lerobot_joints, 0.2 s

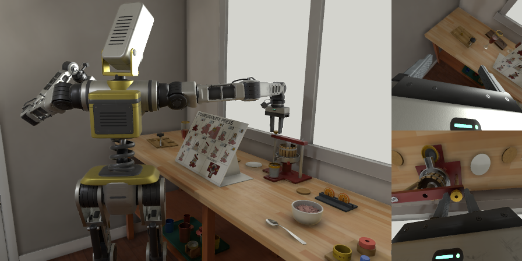R joints 33 95 -39 56 -83 87 -165, 275 -709 211, 0 0 -100, 79 62 0, 35. L joints 55 48 -21 112 -109 87 7, 515 214 380, 63 -44 -64, -58 -82 0, 110. Torso joints 458. Base. Camera -1215 -235 551, 97 -5 -22, -5 -100 0
{"right_j1.pos": 32.6, "right_j2.pos": 94.9, "right_j3.pos": -38.7, "right_j4.pos": 56.1, "right_j5.pos": -83.1, "right_j6.pos": 87.1, "right_j7.pos": -165.1, "right_grip.pos": 32, "left_j1.pos": 55.2, "left_j2.pos": 47.6, "left_j3.pos": -20.6, "left_j4.pos": 112.2, "left_j5.pos": -108.5, "left_j6.pos": 86.6, "left_j7.pos": 7.3, "left_grip.pos": 100, "t1.pos": 458.2, "forward.pos": 0.0, "left.pos": 0.0, "turn_left.pos": 0.0}

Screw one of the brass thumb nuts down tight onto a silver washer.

{"right_j1.pos": 32.6, "right_j2.pos": 94.9, "right_j3.pos": -38.7, "right_j4.pos": 56.1, "right_j5.pos": -83.2, "right_j6.pos": 87.1, "right_j7.pos": -165.1, "right_grip.pos": 13, "left_j1.pos": 55.2, "left_j2.pos": 47.6, "left_j3.pos": -20.6, "left_j4.pos": 112.2, "left_j5.pos": -108.5, "left_j6.pos": 86.6, "left_j7.pos": 7.3, "left_grip.pos": 100, "t1.pos": 458.2, "forward.pos": 0.0, "left.pos": 0.0, "turn_left.pos": 0.0}
